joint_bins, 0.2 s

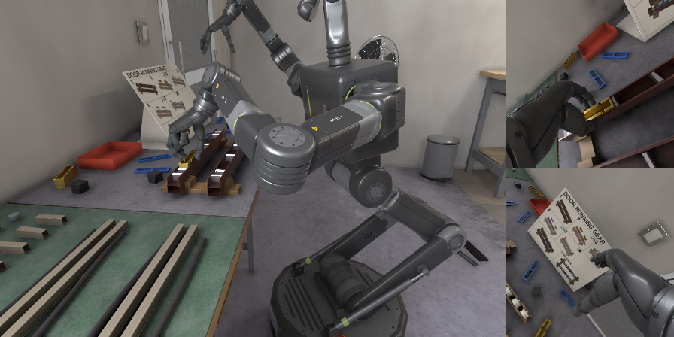R joints 32 102 29 93 103 -103 9, 341 -500 1163, 0 0 -100, 100 0 0, 96, tips 15 -12 123, 21 106 124, 4 106 125, -13 107 122, -28 104 102. L joints 92 32 -67 114 59 -89 55, 504 47 917, 1 0 -100, -93 36 -1, 27, tips 15 -25 124, 24 -67 125, 6 -66 124, -10 -43 56, -22 -41 51. Torso joints 173. Base. Camera 498 843 1196, -19 -90 -38, -98 22 -3

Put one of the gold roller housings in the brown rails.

128 128 128 128 128 128 128 255 128 128 128 128 128 128 128 128 128 128 128 128 128 128 128 128 128 128 128 128 128 128 91 128 127 128 128 128 128 128 127 128 128 129 131 128 128 131 128 128 128 128
